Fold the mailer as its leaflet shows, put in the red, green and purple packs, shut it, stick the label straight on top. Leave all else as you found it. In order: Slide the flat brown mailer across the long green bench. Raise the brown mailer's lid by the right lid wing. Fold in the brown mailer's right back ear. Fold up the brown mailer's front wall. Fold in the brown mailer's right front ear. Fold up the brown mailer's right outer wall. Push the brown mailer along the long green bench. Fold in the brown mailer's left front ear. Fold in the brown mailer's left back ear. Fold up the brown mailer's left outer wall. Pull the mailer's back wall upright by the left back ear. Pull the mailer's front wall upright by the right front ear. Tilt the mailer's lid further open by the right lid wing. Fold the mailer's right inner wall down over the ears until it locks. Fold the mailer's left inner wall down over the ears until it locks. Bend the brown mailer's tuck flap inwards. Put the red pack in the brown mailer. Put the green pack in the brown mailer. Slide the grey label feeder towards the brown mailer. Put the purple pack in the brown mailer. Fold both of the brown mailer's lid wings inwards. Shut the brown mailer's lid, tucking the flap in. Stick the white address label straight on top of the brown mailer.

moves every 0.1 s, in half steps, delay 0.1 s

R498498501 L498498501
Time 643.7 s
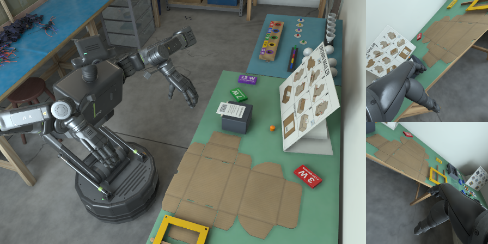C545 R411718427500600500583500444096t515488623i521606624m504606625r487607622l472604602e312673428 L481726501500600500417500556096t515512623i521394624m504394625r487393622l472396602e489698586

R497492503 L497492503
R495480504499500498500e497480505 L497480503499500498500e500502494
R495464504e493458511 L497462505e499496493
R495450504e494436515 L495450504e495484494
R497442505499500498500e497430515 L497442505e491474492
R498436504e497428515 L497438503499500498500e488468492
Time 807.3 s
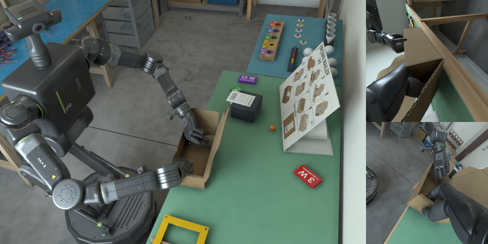C545 R478748417504600508529491595004t514536624i523555625m506555623r490543555l478542551e397706378 L505751464579556475530501596000t515460624i523447625m506448625r490457556l478458551e446719570

hold
R496530498500500503500t503517494i499494497m500494498
R496530498503500503500t502515495i499495498m500496499
R495530497504500502500t502513496
R495532497t502512497i499496499m500497500
R495536497503500503500t502511497
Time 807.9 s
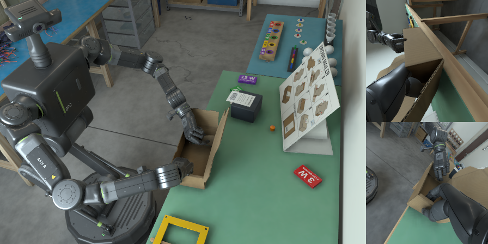C545 R478749417505600509529490595004t514536624i523555625m506555624r490543555l478542551e397707378 L505751464579556475530501596000t514460624i523447625m506448625r490457556l478458551e446719570

R493540498i499497499 Li498509496
R493546498t502510497m500498499
R493550498i500497499
hold
R492552496m500498500
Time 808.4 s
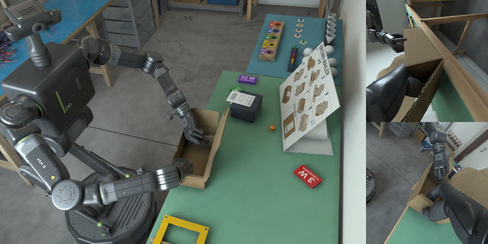C545 R478749417506599510529488595005t514535624i523555625m506555623r490544555l478542551e396707378 L505751464579556475530501596000t514460624i522447624m506448625r490457556l478458551e446719569

hold
Rt501510497
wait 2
R492548496t502520494i498493498m500494498r500499502l501499502 Li499508497
R492544496499500508500t504533485i497487494m499488494r500499503
R493544498t506541477i496482491m499484491r500499502l501499501
R493542498496500508500m498483491
R494542500495500510500r500500501l500500499
R494542500495500510500
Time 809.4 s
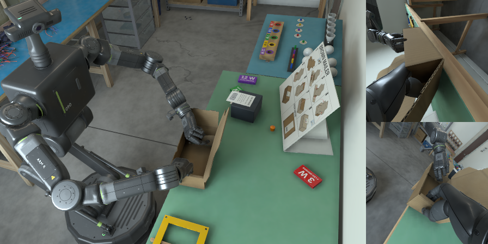C545 R478749417506599509529489595003t514537624i524554624m505555623r490543555l478541552e396707378 L505751464579556475530501596000t514460624i522447625m506448625r490457556l478458551e446719569

Rr500500501
R492544499
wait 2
R494534500t504531485i496487494m497488493r500500501
R494522500t501511496i498495498m499496498
R497512500496498508500t500499500i500501500m501500500r500500501
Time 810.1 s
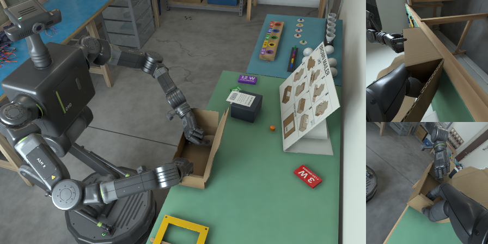C545 R478749417506600507529492595003t515537624i524554624m507555623r490544555l478541551e397707378 L505751464579556475530501596000t514460624i522447625m506448625r490457556l478458551e446719569

R500502500495500507500t500499500i501501500m502501500r500500501
R500494500495500507500t500499500i501502500m501502500r499500500
R500488500495500504500t500499500i500502500m501502500r500500499
R500488500493500504500t500495500i500506500m500506500r500499501l500499501
R498492501491500502500t501492500i500509500m500510501r500500504l501498503
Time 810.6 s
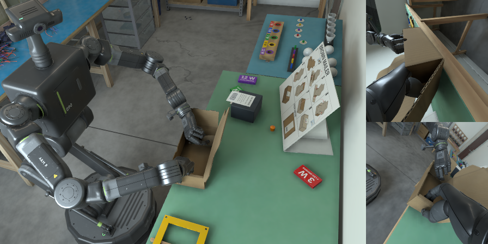C545 R478748417501600504529496596009t514533624i525558625m508558624r490544555l478541551e398705378 L505751464579556475530501595000t514460624i522447625m506448625r490457556l478458551e446719570

R498496501494500502500t501494500i500510500m499510501r500498504l501499505
Rt500497500i499507500m498507501r500498507l501499504
Ri498504500m498504500r500499504
Ri498500500m498502500r500500502l500500502
Rt500501500i500497500m498500500r500500502
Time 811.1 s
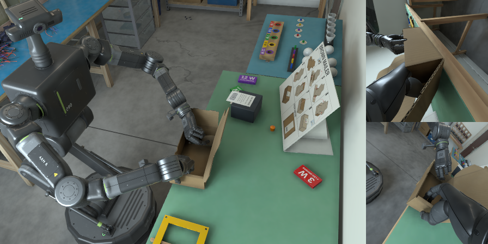C545 R478747417500600500529500596028t515527624i524570625m506570625r490541562l478539556e399704379 L505751464579556475530501595000t514460624i522447625m506448625r490457556l478458551e446719570

Ri500496500l500500502
Ri501496500m501497500r500500502
Ri500496500m501497500r500500502l501500502
R499502498i500496500m501497500
Rr500499501
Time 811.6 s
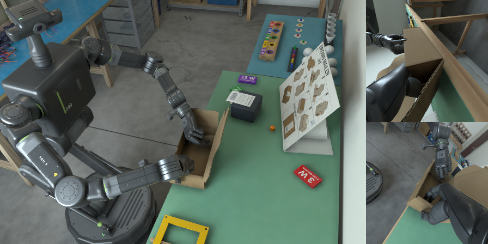C545 R478747417500600500529500596026t515527624i524568626m506569625r490541565l478539558e399704379 L505751464579556475530501595000t514460624i522447625m506448625r490457556l478458551e446719570

Rr500499501
R499502498i500497499
hold
hold
hold
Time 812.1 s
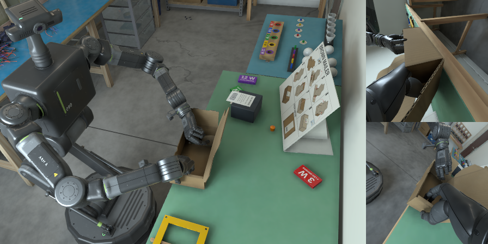C545 R478747417500600500529500596024t515527624i524566625m506567625r490540566l479539559e399704378 L505751464579556475530501595000t514460624i522447625m506448625r490457556l478458551e446719570

R500504500494500502500t500497500i499501500m500502500
R503510503485500504500i499502500
R504512507474500509500
R505514512465500511500i500502500
R504516515460500515500e537470529
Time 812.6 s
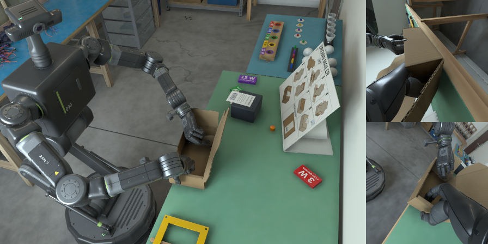C545 R478748417498600492529508595028t515525624i523567625m506569625r490540565l479539559e401702380 L505751464579556475530501595000t514460624i522447625m506448625r490457556l478458551e446719570

R503518513459500514500i500502500e540470532
R503514510461500512500
R502510509464500510500
R502506506477500507500
Rt501502500
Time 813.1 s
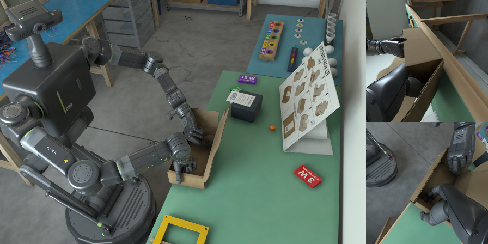C545 R478751419488592462526540588030t515524624i523569625m506569625r490540566l479539559e410696387 L505751464579556475530501595000t514460624i522447625m506448625r490457556l478458551e446719570

Rt501510499i500497500m500498500r500500499l500500499
Rt501517497i500494499m500494499r500500497l500500497
R500500503t501521494i499491498m500491497
Rt501516495i499494498m500493497r500500497
R501500510t502523492i499490497m500489495r500500497l501501498
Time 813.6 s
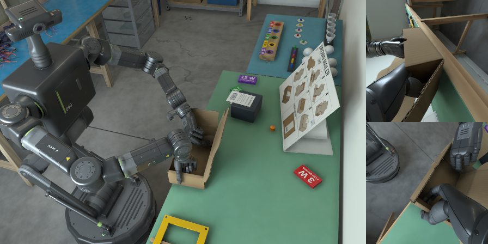C545 R478751418487590458526544586020t516530623i523565625m506565624r490540564l479539557e411696388 L505751464579556475530501595000t514460624i522447625m506448625r490457556l478458551e446719570

R502500514t503531486i499486495m499486494l501501498
Rr500500497l501501498
R502500514t504533484i499489496m499489496r500500497l500500498
R503498513t504533484l500500498
R503498510r500501498l500500498
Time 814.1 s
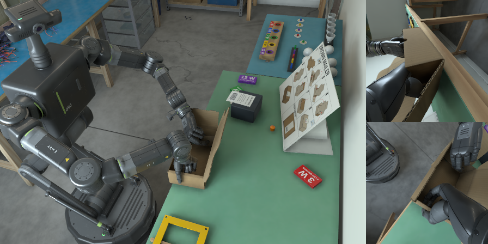C545 R478751417487590459526543586007t515535622i523557622m505558621r490540560l479540554e410696388 L505751463579556475530501595000t514460624i522447625m506448625r490457556l478458551e446719570

R502498509r500501498l500501498
R501498507
R502498506r500501499
R501498504
R501496504504500499500
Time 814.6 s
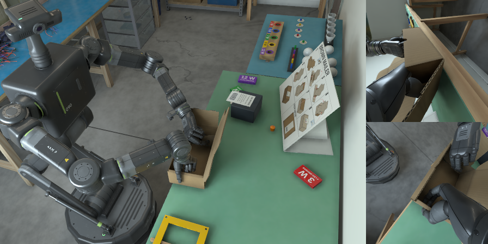C545 R478750417487591460526542587007t515536622i523557623m505558622r490541557l478541551e410696387 L505751464579556475530501595000t514460624i522447625m506448625r490457556l478458551e446719570

R500494500517500496500t503532484m500488495r499501499
R500494500519500494500 Lt508474488i499508497m499511494
hold
Rt503534483i497484494m500483492r500501500
hold
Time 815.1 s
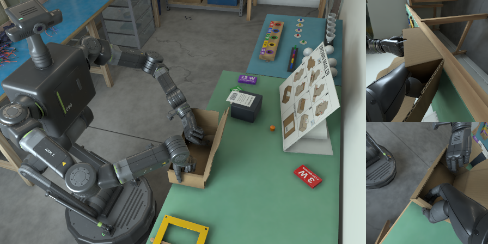C545 R478750417490594468527533590005t515538622i523558623m505558623r490543556l478541551e407697384 L505751464579556475530501595000t514460624i523447625m506448625r490457556l478458551e446719570

hold
hold
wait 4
L498514501501500502500
L500508500500500500500
L502504499
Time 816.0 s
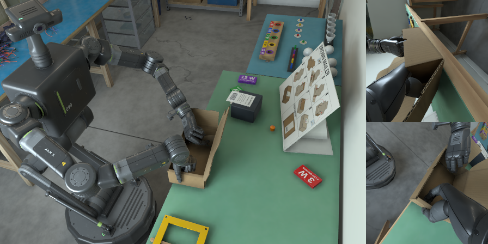C545 R478750417490594469528533590005t516537623i523557624m509558624r490543556l478541551e407697384 L505751464579556475530501595000t515460624i523447625m507448625r490457556l478458551e446718570

L502498499
hold
hold
hold
Rt503534481i498485493m496482490
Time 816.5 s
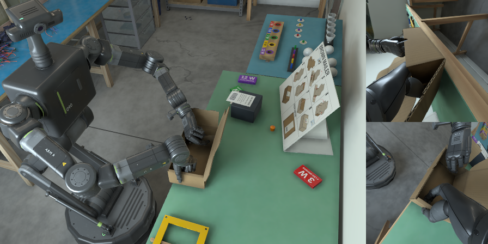C545 R478750417490594469528533590005t516537623i523557624m509558624r490543556l478541551e407697384 L505751463579556474530501595000t516459624i523446625m507448625r490457556l478458551e446718570

R498500501500500500500
hold
R498500501i498486494m503484492
Lt505475488i498510496
L500498497
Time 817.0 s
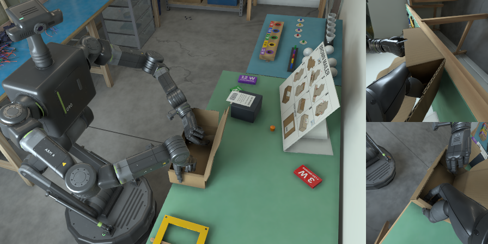C545 R478750417490595469527532591005t515537623i523557624m502558624r490543556l478541551e407698384 L505751463579556475530501595000t516459624i523446625m507448625r490457556l478458551e446718570

Rm498483491 L502496496
hold
hold
hold
hold
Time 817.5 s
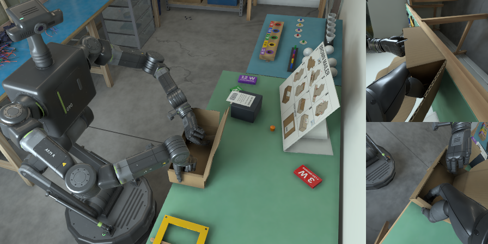C545 R478750418491595469528532591005t517537623i524557624m509558624r490543556l478541551e407698384 L506751463579556475530501595000t516459624i523446625m507448625r490457556l478458551e447718569

R496494495512498498500t500528487i498489496m497486493l500501499
R495490494526498494500t499521491i499493497m497490495r500500499
R494488490536500490500t498514495i499496499m497493497
R495486491539500488500t498510497i499498499m498495498 L497498500
R495488491539500488500t497508497m499497498
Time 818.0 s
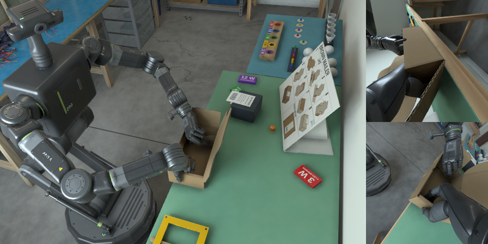C545 R478749417495599485528516595005t516537623i524558625m506557624r490544555l478542550e404700381 L506750463579556475530501595000t516459624i523446625m507447626r490457556l478458551e447718569

R496488493539502488500t498507498i500499500m500498499
R497492490541502489500t498507498i501500500m500499500
R498494491539502488500t498507498m500499500
R498498491528502492500i500500499m500499499
Rt498508497 Lt504476488i498509496
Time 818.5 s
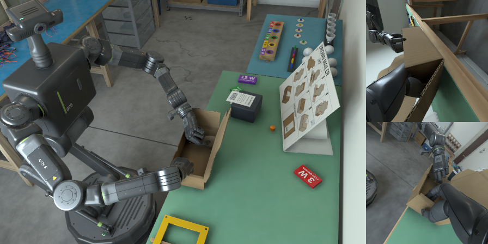C545 R478747417505599516528484595012t515533624i524560625m506559625r490544556l478542550e397707378 L506751463579556475530501595000t516459624i523446625m507447626r490457556l478458551e447718569

hold
Rt499507498i499499500r500499500l501499501
Rt499508498i499498500m500496498r500499501
R497500497
R495502494498504501500
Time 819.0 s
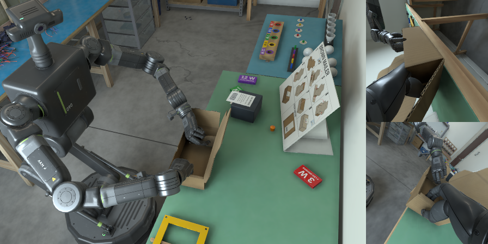C545 R478747417506598518528481594013t514532624i524561625m506560625r490543556l478542551e396708378 L506751463579556475530501596000t516459623i523447625m507447626r490457556l478458551e447718569

R495504494497504503500e496494493
R496506495494504502500i500497499
R496504495
R496504495l500500501
hold
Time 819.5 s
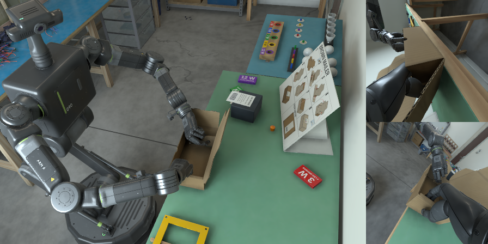C545 R477748416506599515529483594011t514534624i524560625m506560625r490543556l478541551e395708377 L505751463579556475530501595000t515459623i523447625m507447626r490457556l478458551e447719569

Rt500507498
Rr500499501
Rt500510497i499496499m500494498 Lt504476489i498508497m498513493
Rt501519493i499492497m500490495r500499502
Rt503529487i498487495m499485492r500499501
Rt503529487r500499500
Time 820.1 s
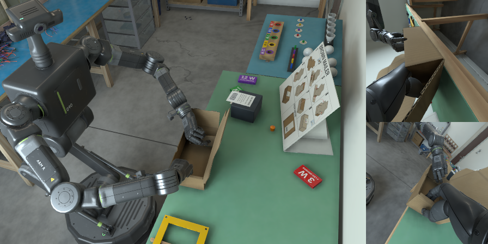C545 R477748416506599515529484594006t514536624i524557624m506557624r490543557l478541552e395708376 L505751463579556475530501595000t514459623i523447625m502447626r490457556l478458551e447718569

Rt503528487m499489494r500500499l500500499
Rm500489494
Rt504529487i498490497 Lm503513492
Rr500499499
hold
hold
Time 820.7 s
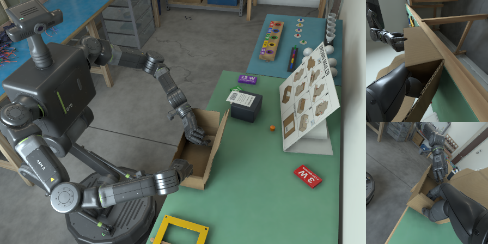C545 R477748416506599515529484594004t514537624i524556624m506556624r490544557l478541551e395708376 L505751463578557475530501595000t514460624i523447624m501448625r490457556l478458551e447718569

R497508497500502503500t503527488
R496514498498502504500t503524489i498492496m499490495
R496518498497502505500t503523491i498493497m499491496 Lt505476489i499508497m504514492
R496524498495500507500t503522491
R495528497495500507500t502521492i499494498m499492496
R495532497495502507500t503520492i499493497m499493496
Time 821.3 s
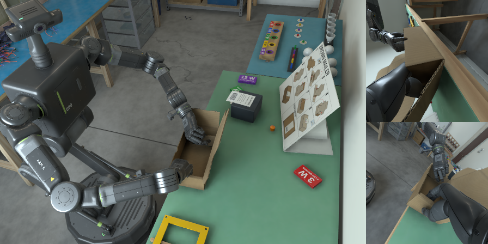C545 R477748416506599513529486595004t514537624i523556624m506556624r490544556l478541551e395707377 L505751463579556475530501595000t514460624i523447624m502448625r490457556l478458551e447718569

hold
Rt503519493m500493497
Ri498494498m500493497
hold
Lt504475488i498508496m503515491
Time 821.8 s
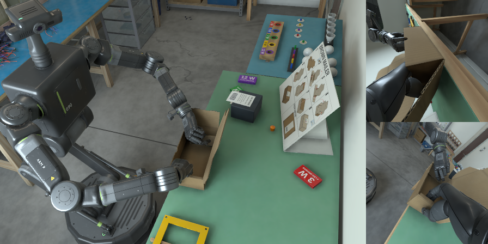C545 R477749416506599511529488595004t515537624i523556624m506556624r490544556l478541551e396707377 L505751463579556475530501595000t514460624i524448624m502448625r490457556l478458551e447718569

hold
R495530497
Lt504476489m500512494
hold
R493532498500502506500t503525489i499490496m499490495 Lm498510495
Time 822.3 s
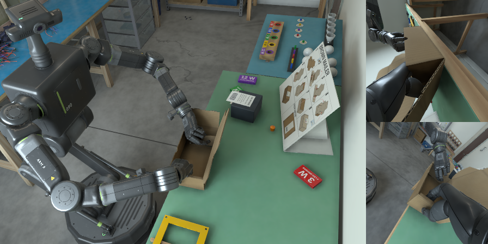C545 R477749416506599510529488595004t515537624i523556624m506556624r490544556l478541551e396707377 L506750463579556475530501595000t515460624i524447624m507448625r490457556l478458551e447718569

R493536498498502507500t503526489
R493540498496500508500
R493542498495500510500 Li497509497m498512494
hold
R492542496498502507500 Lm499513493
